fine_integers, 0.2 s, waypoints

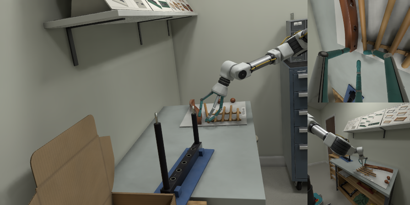R 601 -464 46, 52 7 -85, -74 53 -41, 45, tips 0 -40 202, 20 12 200, -20 11 199. Base. Camera 689 1027 560, 12 -96 -25, -99 -8 -14
60069,-46432,4567,-12885,22827,-2771,4514,0,-4034,20157,2010,1245,19970,-1988,1141,19898,0,0,0

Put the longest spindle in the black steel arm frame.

56185,-47215,3576,-13562,24007,-745,3055,0,-1524,19797,2168,1388,19980,-2010,1158,19905,-13,-5,-2
